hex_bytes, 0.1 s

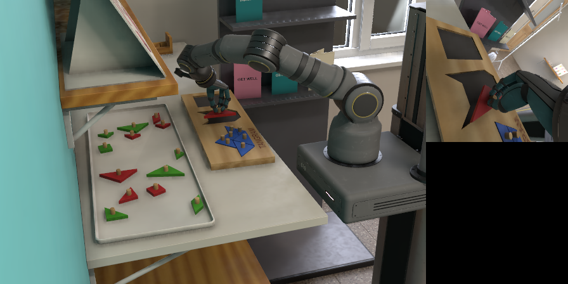R -4 675 1605, 0 100 0, 77 0 63, 7, tips 13 30 104, 20 48 105, 5 51 105. Base. Camera 736, -1 44 90, 100 3 0

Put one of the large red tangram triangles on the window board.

8047F68288097ED7D1F28800800800800800800800800800800800800
